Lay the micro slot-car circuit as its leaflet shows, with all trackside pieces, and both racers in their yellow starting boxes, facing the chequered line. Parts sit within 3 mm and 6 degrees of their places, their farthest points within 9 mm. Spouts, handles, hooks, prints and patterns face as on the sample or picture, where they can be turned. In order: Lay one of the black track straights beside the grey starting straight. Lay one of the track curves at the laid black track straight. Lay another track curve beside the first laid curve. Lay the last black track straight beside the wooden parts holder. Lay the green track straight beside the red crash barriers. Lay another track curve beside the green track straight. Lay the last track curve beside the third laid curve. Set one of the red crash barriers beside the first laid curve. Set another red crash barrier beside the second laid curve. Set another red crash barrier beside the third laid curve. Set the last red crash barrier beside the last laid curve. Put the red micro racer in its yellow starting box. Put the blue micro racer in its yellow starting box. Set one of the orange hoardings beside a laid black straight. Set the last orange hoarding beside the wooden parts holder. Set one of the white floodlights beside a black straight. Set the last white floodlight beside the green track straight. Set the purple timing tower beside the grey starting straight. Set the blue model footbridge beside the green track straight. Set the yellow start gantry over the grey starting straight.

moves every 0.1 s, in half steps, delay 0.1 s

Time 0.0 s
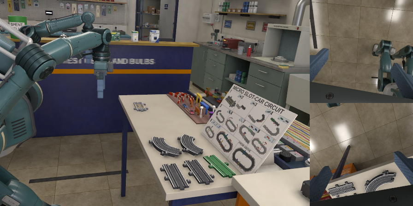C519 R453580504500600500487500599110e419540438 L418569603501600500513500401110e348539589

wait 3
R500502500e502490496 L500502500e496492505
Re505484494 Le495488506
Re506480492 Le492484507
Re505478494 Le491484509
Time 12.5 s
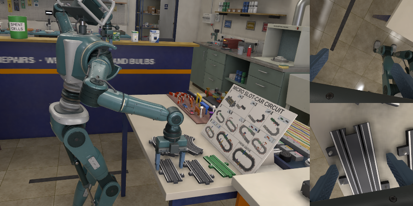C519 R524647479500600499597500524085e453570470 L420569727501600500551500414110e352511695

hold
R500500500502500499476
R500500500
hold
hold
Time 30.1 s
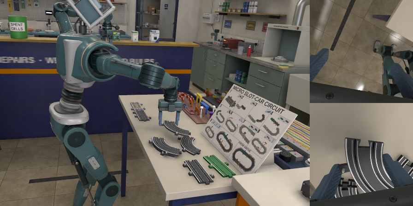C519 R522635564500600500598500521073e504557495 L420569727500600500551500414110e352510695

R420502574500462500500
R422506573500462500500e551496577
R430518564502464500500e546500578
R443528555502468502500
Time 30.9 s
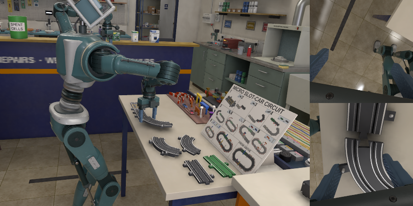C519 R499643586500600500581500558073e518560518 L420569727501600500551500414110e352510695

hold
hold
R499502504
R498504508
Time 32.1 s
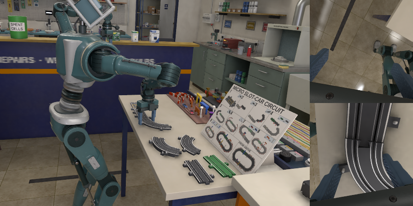C519 R499646587500600501581499558073e519562521 L420569727501600500551500414110e352510695

R500520498
R500524498
hold
hold
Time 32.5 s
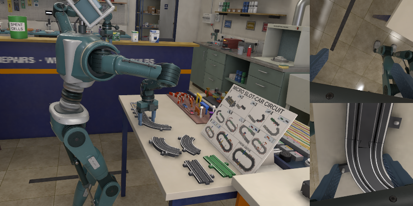C519 R499647587501600500581499558073e519563521 L420569727501600500551500414110e352510695

R500516498
R500508498
R500504498
R500502498
hold
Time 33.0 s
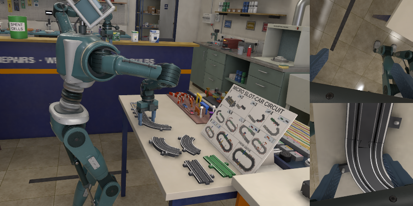C519 R499647587501600500581499558073e519563521 L420569727501600500551500414110e352511695

hold
R498502500502500502510
hold
hold
R500500498
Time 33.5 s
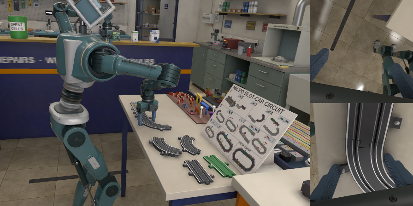C519 R498647587500600501581500558083e519563521 L420569727501600500551500414110e352510695

R502488498500502500500
R502466498500504500500
R512450492500512500500
R529448480500524500500e486470460
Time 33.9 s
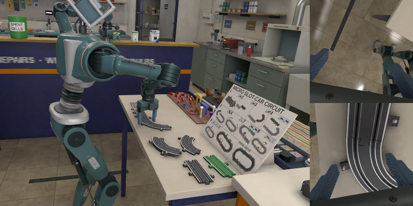C519 R499642587500600501583500557083e518560518 L420569727501600500551500414110e352510695

R546458467498534500488
R554474459498536500500
R561488454500536500500
R564496453500538500500
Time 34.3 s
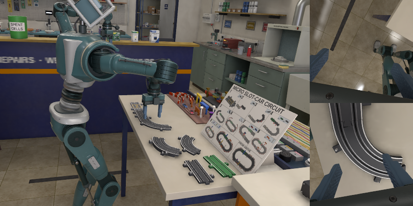C519 R509635580500600500593500535071e512557506 L420569727501600500551500414110e352510695

R564500453500538500500
R561500454498538500500
R563502455498536500500
R563502455500536500500
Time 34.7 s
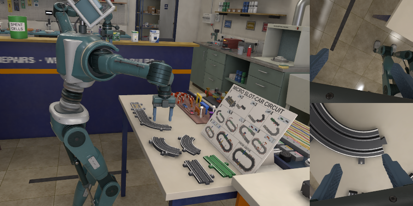C519 R522634570500600500600500508071e507557499 L420569727501600500551500414110e352510695

R562500452500536498500
R562500452498538498500
R562502452498538500500
R563502455500538500500
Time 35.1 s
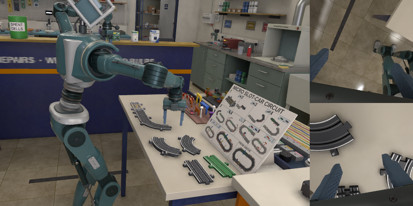C519 R535634560500600500598500481071e504558495 L420569727501600500551500414110e352510695

R561504454500536500500
R559510456500536500500
R549518462498530500500e505496505 Le500500498
R532526476498518500500
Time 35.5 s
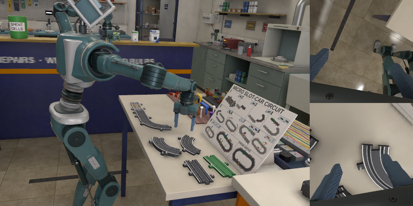C519 R548636550500600500590501456071e503558494 L420569727501600500551500414110e352510695

R517520489
R505512497500502500500
hold
R500500500
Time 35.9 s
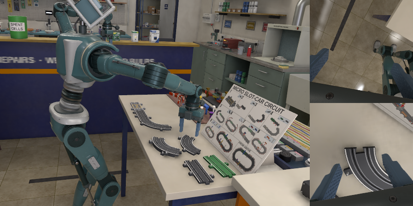C519 R551640548499600500587500451071e504558495 L420569727501600500551500414110e352510695

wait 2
R500512500
R500524500
R500526500
R500522500
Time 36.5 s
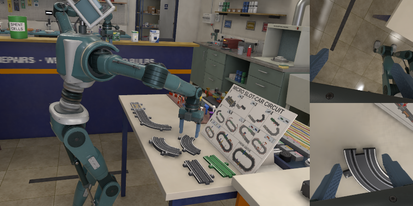C519 R551643548500600500587500451071e505559496 L420569727501600500551500414110e352510695

R500518502
R500516500
R500510500
hold
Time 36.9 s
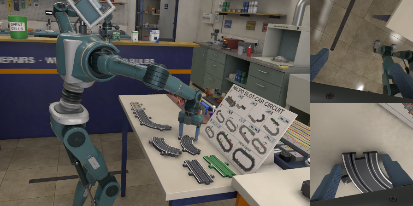C519 R551646548500600500587500451071e506560497 L420569727501600500551500414110e352510695

hold
R500500500500500498476
hold
R500500500500500500500
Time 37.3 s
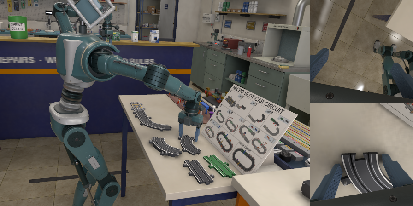C519 R551646548500600500587500451065e506560497 L420569727501600500551500414110e352510695

hold
hold
hold
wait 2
R500480500
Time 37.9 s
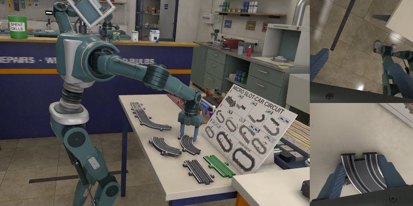C519 R551646548500600500587500451057e506560497 L420569727501600500551500414110e352510695

R500458500500496500500
R500448500500484500500
R500448500500472500500
R500452500500466500500
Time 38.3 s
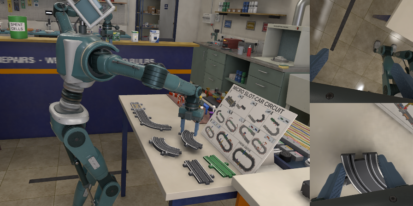C519 R551637548500600500592500461057e503558495 L420569727501600500551500414110e352510695

R500456500500464500500
R500458500500462500500
R500458500500462500500
R502458502500462500500
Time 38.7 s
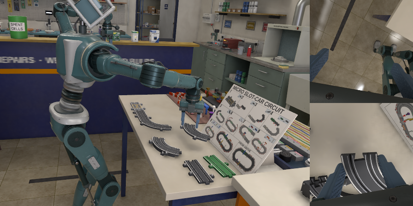C519 R551628548501600501599500487057e502557493 L420569727501600500551500414110e352510695

R499460504498462502500
R496460507498464500500
R495460511500464500500
R492462517500462500500
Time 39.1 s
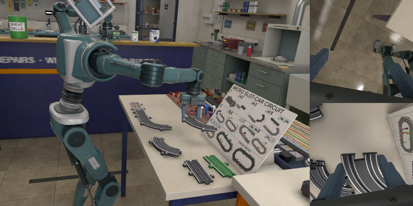C519 R550619549500600500599500514057e502556492 L420569727501600500551500414110e352510695

R491466523500462500500e505486507
R488474528500464500500
R485478531500464502500
R482486535500462502500
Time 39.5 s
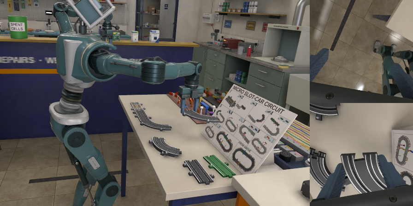C519 R548613555500600500591500541057e503553494 L420569727501600500551500414110e352510695

R484490535500462500500
R482496537500462500500
R482498537500464500500
R481500539500464500500
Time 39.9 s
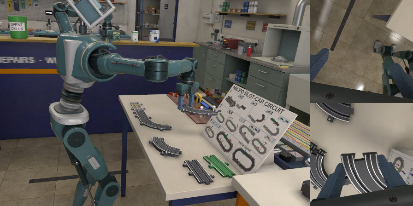C519 R544612563500600500577500564057e506552498 L420569727501600500551500414110e352510695

R483500539500462500500
R483502539500462500500
R482506537502464500500
R482510535502464500500e514492521
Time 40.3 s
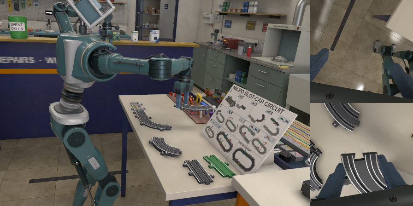C519 R540612571500600500556500583057e509552502 L420569727501600500551500414110e352510695

R484514535500462500500
R485520531500462500500
R486528528500462500500
R489532520500464500500
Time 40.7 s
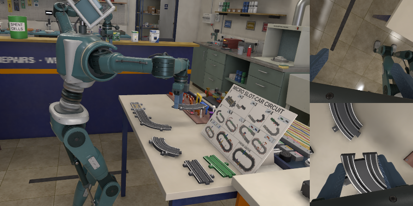C519 R537617577500600500531500595057e512551507 L420569727501600500551500414110e352510695

R492536517500464500500
R495540511500464500500
R496542507502462500500
R500542502502462498500
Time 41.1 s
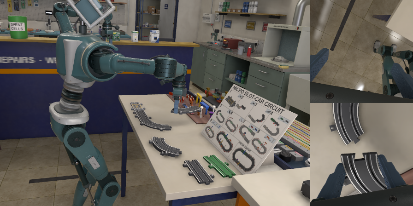C519 R536625580499600500505500600057e514554510 L420569727501600500551500414110e352510695

R500540500500462498500
R500540500500464500500
R500542500500464500500
R500542500500462500500e505510513
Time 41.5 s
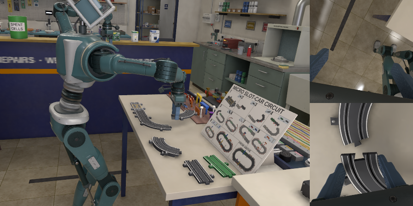C519 R536634580500600500477500597057e515557511 L420569727501600500551500414110e352510695

R500542500500464500500e506506511
R500538500500474500500
R500534500500486500500
R500520500500494498500
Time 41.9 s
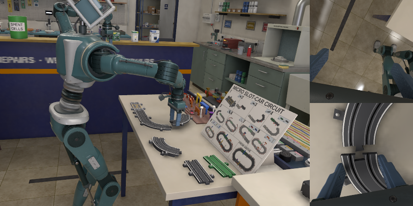C519 R536642580499600500459500591057e516559514 L420569727501600500551500414110e352510695

hold
hold
R500500500
hold
R496502499
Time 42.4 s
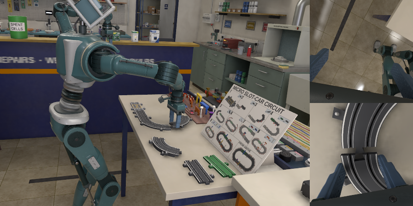C519 R536643580500600500458500591057e516559514 L420569727501600500551500414110e352510695

R492502498
R492502498
R494502499
R496506499
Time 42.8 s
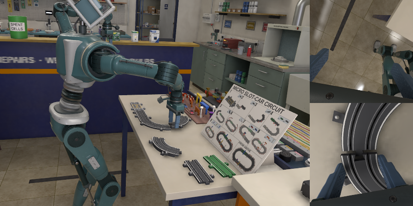C519 R534644580500600500458500591057e516560513 L420569727501600500551500414110e352510695

R498510500
R500514502
R500514502
R500516500
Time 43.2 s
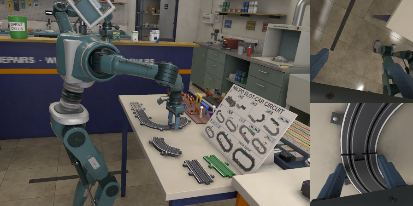C519 R534645580500600500458500591058e516560514 L420569727501600500551500414110e352510695

R500518500
R498522498500500502500
R498526498
hold
